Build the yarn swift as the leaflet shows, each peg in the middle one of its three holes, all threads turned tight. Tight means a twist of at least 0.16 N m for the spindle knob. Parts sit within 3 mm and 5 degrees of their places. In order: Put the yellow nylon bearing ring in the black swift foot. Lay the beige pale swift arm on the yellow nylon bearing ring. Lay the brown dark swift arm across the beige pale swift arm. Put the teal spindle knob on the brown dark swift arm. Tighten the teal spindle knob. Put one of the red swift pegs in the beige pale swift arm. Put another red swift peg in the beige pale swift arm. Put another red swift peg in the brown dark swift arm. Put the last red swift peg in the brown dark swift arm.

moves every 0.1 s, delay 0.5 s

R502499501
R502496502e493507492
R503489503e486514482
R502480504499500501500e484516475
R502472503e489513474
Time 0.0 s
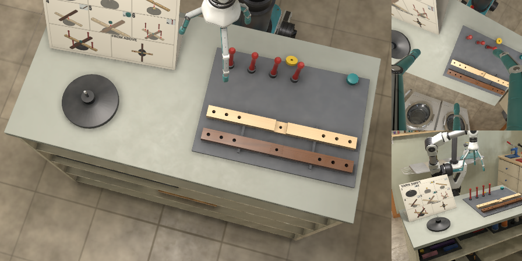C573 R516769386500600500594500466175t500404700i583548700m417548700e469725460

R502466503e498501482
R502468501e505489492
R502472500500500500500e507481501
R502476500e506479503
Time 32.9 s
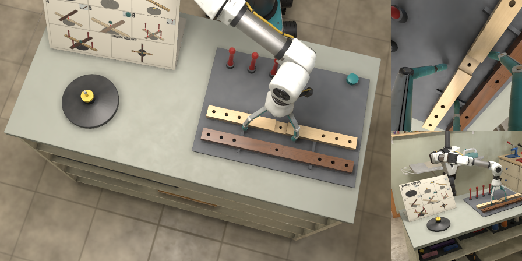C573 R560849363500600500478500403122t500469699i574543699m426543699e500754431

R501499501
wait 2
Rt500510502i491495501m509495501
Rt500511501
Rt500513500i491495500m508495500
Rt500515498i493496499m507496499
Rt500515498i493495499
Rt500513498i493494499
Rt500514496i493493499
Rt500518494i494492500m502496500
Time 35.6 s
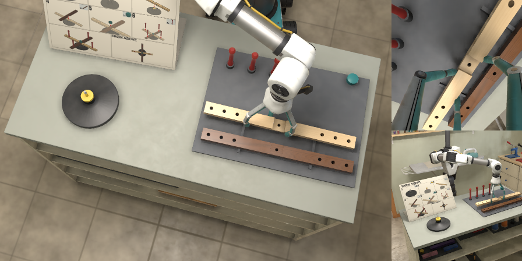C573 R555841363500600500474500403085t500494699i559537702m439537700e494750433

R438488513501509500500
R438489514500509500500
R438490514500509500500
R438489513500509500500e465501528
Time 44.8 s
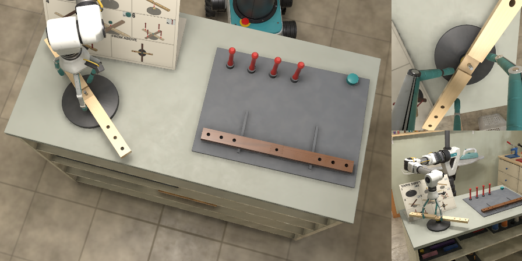C573 R417839389496600497418495443109t500486696i571543701m428544699e429761484

hold
hold
R502487501
R505475500500499500500
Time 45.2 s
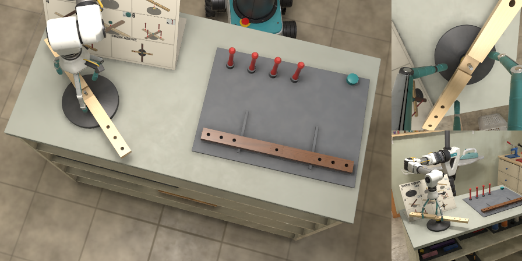C573 R417839389496600497418495443122t500469700i574543700m426544700e429761484

R521468495501496500500
R538471489501493500500
R554480484501491500500e513486479
R561489481501491500500
R564496481501491500500
R565499481501491500500
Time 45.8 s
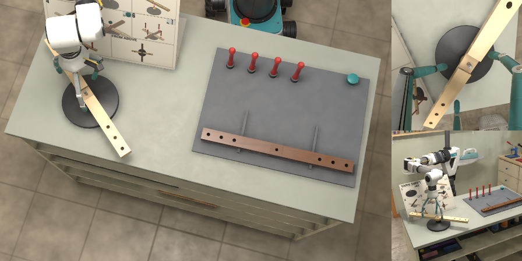C573 R418834389496600496418495443122t500469700i574543699m426543700e430760484

R565501481500490499500e520491471
R565501480500490499500
R564501481500490499500
R564502481500491499500
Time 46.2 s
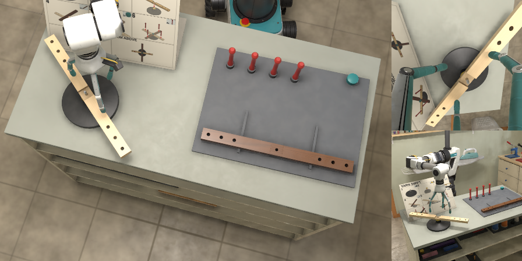C573 R436828383496600497425495434122t500469700i574543699m426543700e435755476

R564502481500491499500e529495468
R564501480500491499500
R564501481501490500500
R564501480500490500500
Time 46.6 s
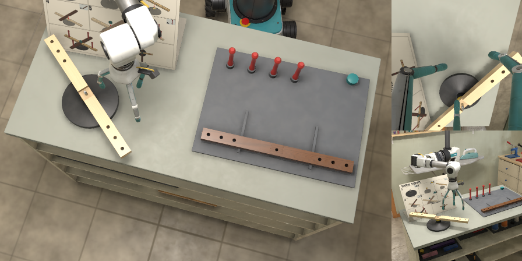C573 R460828375497600498433496425122t500469700i574543699m426543700e443752466

R565501481500490499500e539500469
R564501481500491499500e542500470
R564501481500491499500e545501471
R564501480500491499500
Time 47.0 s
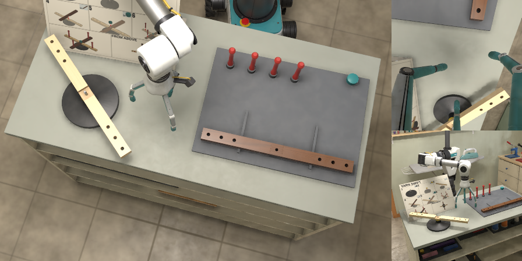C573 R483830368497600498442497418122t500469700i574543699m426543700e454750454

R564501480500491499500
R564502481500491499500
R564502481500490499500e559510476
R564503481500490500500
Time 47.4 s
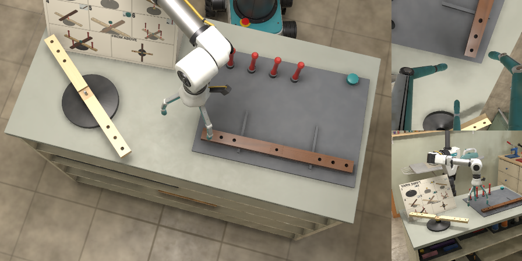C573 R506830361498600499453498412122t500469700i574543699m426543700e470749443

R562507481500491500500
R557513483500492499500
R542519488500493499500
R526520493499495500500
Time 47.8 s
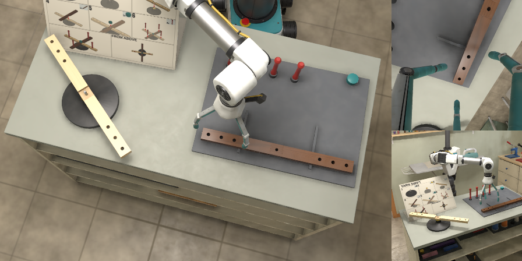C573 R529832353499600500463499407122t500469700i574543699m426543700e489752434

R512513498
R505505500499499500500
hold
hold
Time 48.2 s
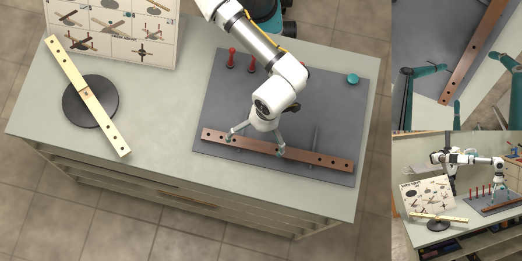C573 R551835346500600501474501403122t500469700i574543699m426543700e512759429

hold
hold
R500499502
hold
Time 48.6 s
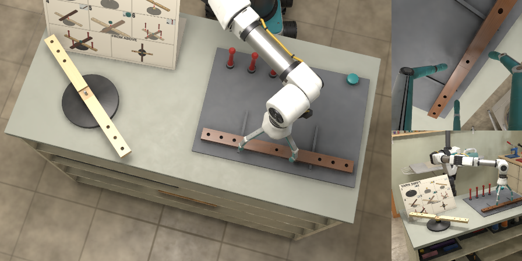C573 R556840344500600500477500403122t500469700i574543699m426543700e515761428

R499499502
hold
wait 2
R501507502
R502516502
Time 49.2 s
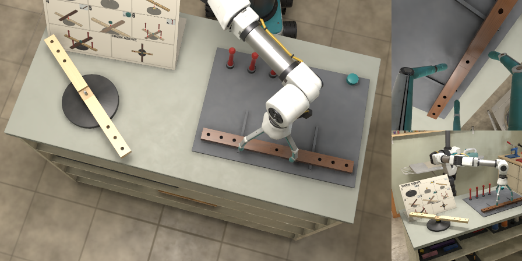C573 R556840345500600500478500403122t500469700i574543699m426543700e515761428

R501523502e505512498
R501521501
R501513502
R501505502
hold
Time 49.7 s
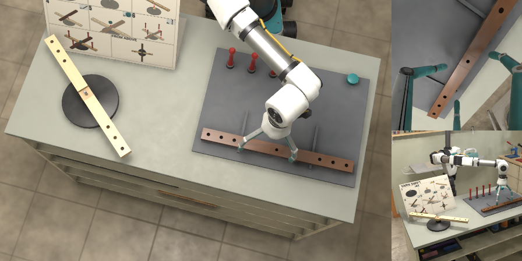C573 R555842345500600500478500403122t500469700i574543699m426543700e515763428

hold
hold
R501499502t500511501i491495500m508495500
Rt500512501i491495501
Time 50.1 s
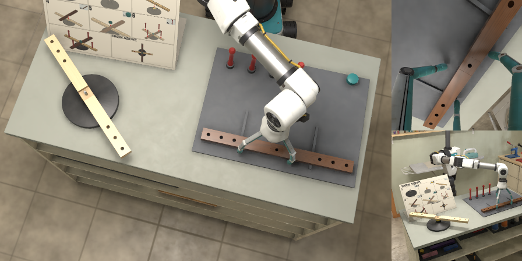C573 R556849345500600500478500403122t500469700i574543699m426543700e515765428

Rt500513500i491495500m508495500
Rt500515498i491494500m507496500
Rt500515498i491494500m506496500
Rt500512498i491493500
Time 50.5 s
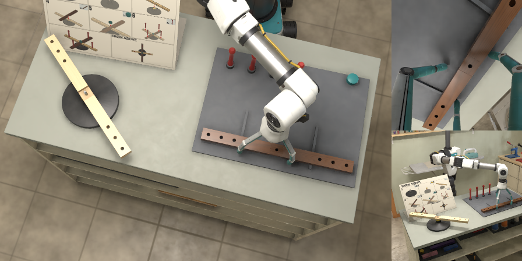C573 R556849345500600500477500403116t500472700i571541699m429542700e515765428

Rt500515497i492492500
Rt500518494i493491500m503496500
Rt500520492i495489500m504493500
Rt500521491i497487501m505488500
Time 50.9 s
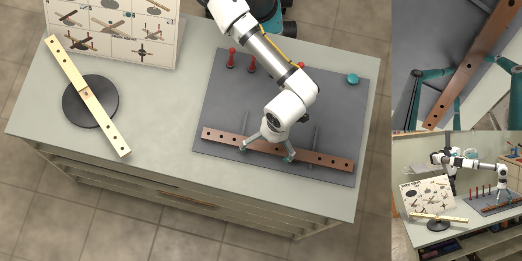C573 R556849345500600500477500403088t500490700i560536699m439536700e515765428

Rt500521491i498485502m505483501
Ri499483502m506479501
hold
R501497502
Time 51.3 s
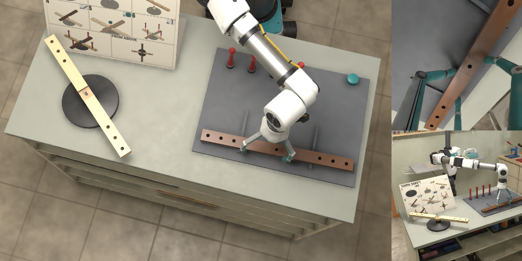C573 R556849345500600500477500403085t500495699i559537699m439540699e515765428

R500491502
R499483502500499500500
R495473503500497500500
R489467505500495500500
R474464508500493500500
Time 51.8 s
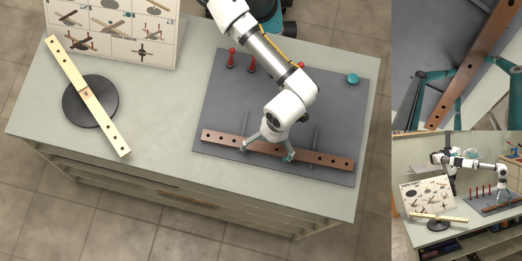C573 R556849345500600500478500403085t500494700i559536700m440538699e515765428

R459467512500492500500e459480508
R447474514500491500500e449482512
R442482517500491500500e447488513
R441489517500491500500e448494515
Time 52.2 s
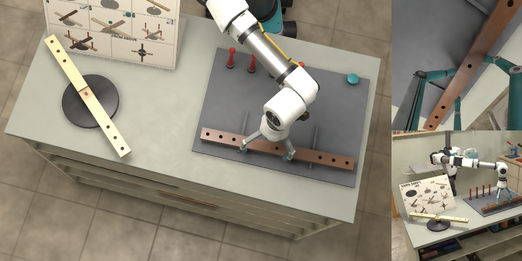C573 R554843345500600500480500402085t500494700i559536700m440537699e512761428

R440491516500490500500e451495517
R440493517500490500500
R440493517500490500500
R440493517501491500500
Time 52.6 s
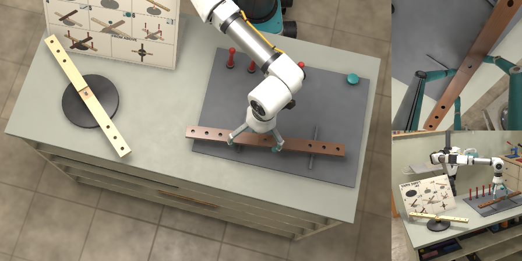C573 R539833348500600500490500401085t500494700i559536700m440537699e494754432

R440492516501491500500e463501521
R440492516500491500500e465501522
R440492516500490501500e466503522
R439492517500490501500e469505521
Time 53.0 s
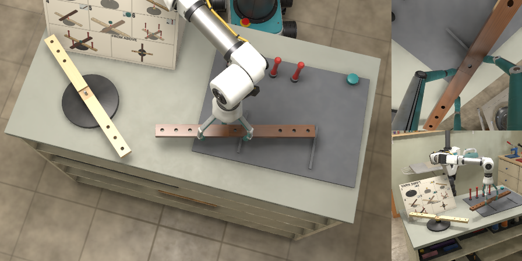C573 R517830354500600499502499400085t500494700i559536700m440537699e475752439

R440492517501490500500e473505521
R440492517501491500500e475505522
R440492517500491500500e477504519
R440493517500491501500e479505520
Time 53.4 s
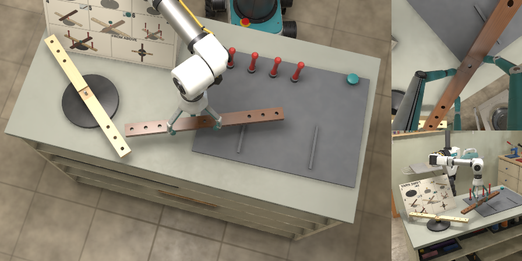C573 R494828359500600500514500401085t500494700i559536700m440537699e461752448

R440493516500490501500e482506517
R440492516500490500500e484507517
R440492516500490500500e487505513
R440492517500491500500e489504512
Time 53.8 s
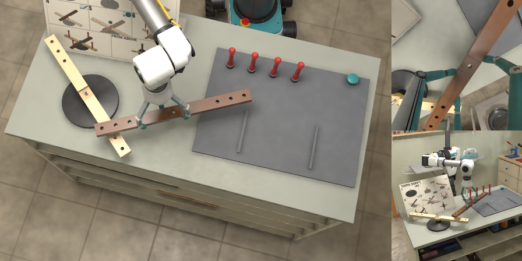C573 R472826364500600500526500403085t500494700i559536700m440537699e450754456

R440493517500491501500e492503509
R440494517500491501500
R441496516500490501500
R443503516500491500500
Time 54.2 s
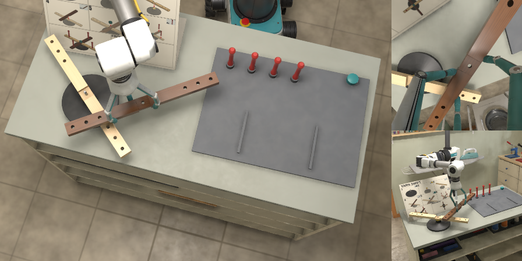C573 R449824370500600500538500407085t500494700i559536700m440537699e443755464

R449511515500491500500
R466518511500494501500
R484520506
R496514503500499501500
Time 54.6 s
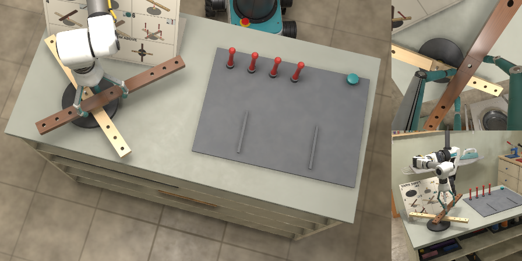C573 R427822375500600500548500413085t500494700i559536700m440537699e440756468

hold
R502500502
hold
hold
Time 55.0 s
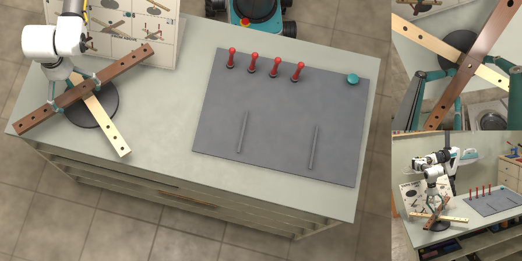C573 R410827379500600500557500418085t500494700i559536700m440537699e439760468

hold
hold
R502497502
R503497502
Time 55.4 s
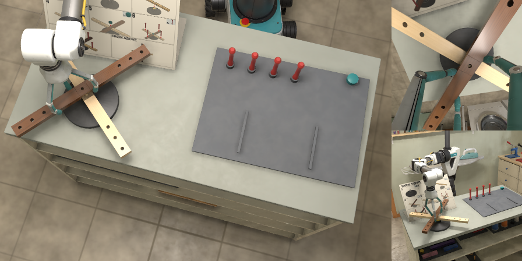C573 R409831379500600500557500418085t500494700i559536700m440537699e439761468

hold
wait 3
R502499501499501498500
R503500501498501497500
R503502501498501497500
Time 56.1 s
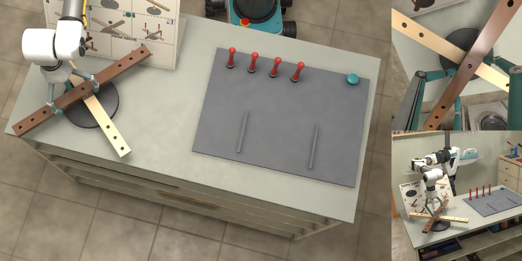C573 R410831379500600500557500418085t500494700i559536700m440537699e439761468

R502503501
R502504502e504500493
R502504502
R502504502
R502504502
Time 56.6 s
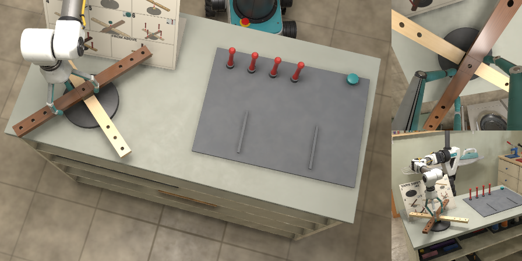C573 R410831379502600499556498417085t500494700i559536700m440537699e438762469

R502504502
R502504502
R502503502
R501502502
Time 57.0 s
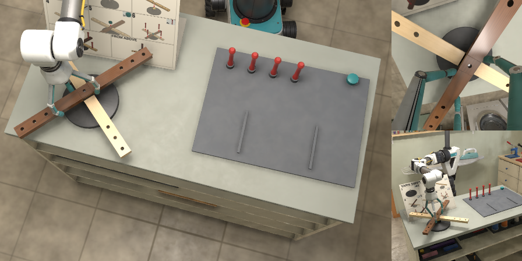C573 R410834379503600498556497417085t500494700i559536700m440537699e438761469

R501501502
R501502502
R501503502
R501498502
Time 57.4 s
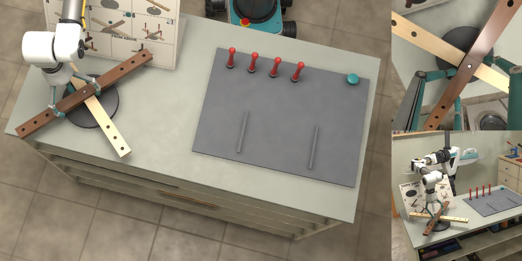C573 R410836379503600498556497417085t500494700i559536700m440537699e438762469

hold
hold
hold
hold
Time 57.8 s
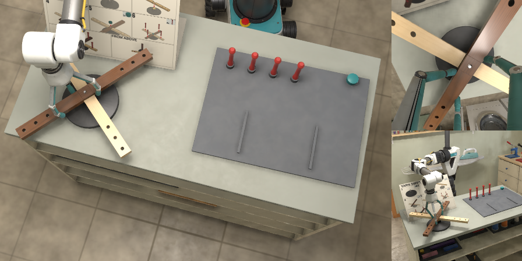C573 R410836379503600498556497417085t500494700i559536700m440537699e438763469

hold
hold
R502498502
R502496502500500501500
hold
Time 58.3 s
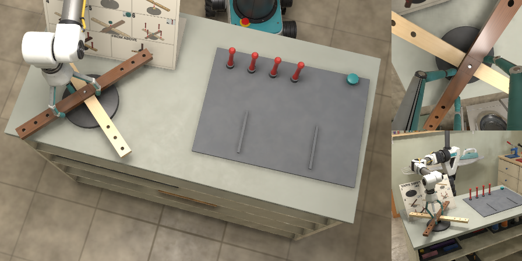C573 R410836379503600498556497417085t500494700i559536700m440537699e438763469

R501495502
R501498502
R501500502
R502501501
hold
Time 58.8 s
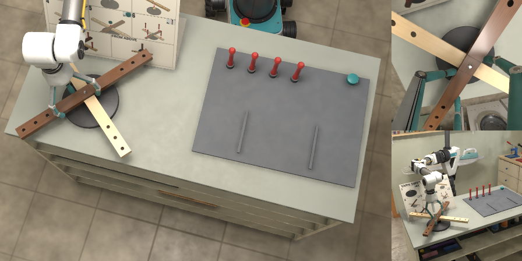C573 R410836379502600499556497417085t500494700i559536700m440537699e438762469

hold
R503499501
R503499502
R502499503
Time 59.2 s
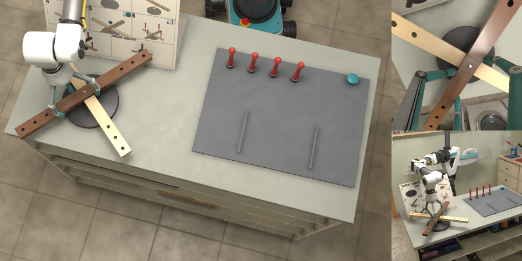C573 R410836379502600499556498417085t500494700i559536700m440537699e438763469

hold
R499498503
R500498501
hold
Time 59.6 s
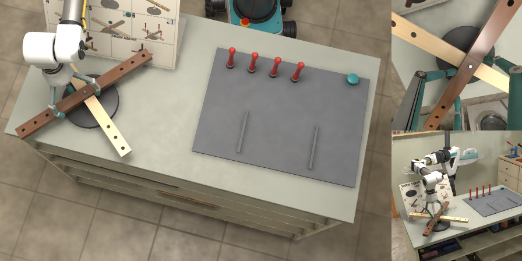C573 R410836379502600499556498417085t500494700i559536700m440537699e438763469

R502498501
R502498502
R502499502
R502500502
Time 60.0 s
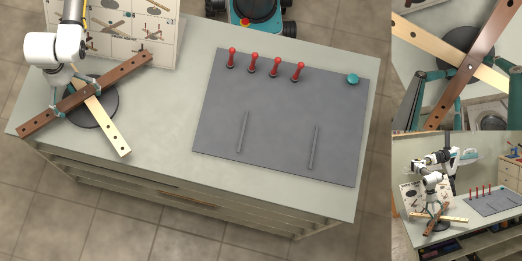C573 R410837379502600499556498417085t500494700i559536700m440537699e438763469

R502501502
R502501502
R502501502
R502501502
R502501503
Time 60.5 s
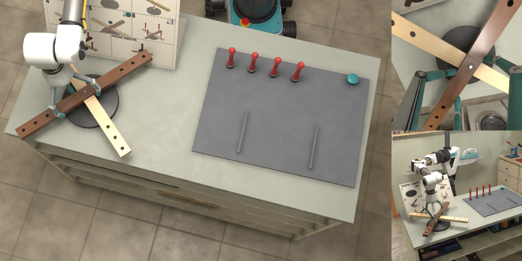C573 R410837379502600499556498417085t500494700i559536700m440537699e438763469

R502501503
R501502502
R501503502
hold
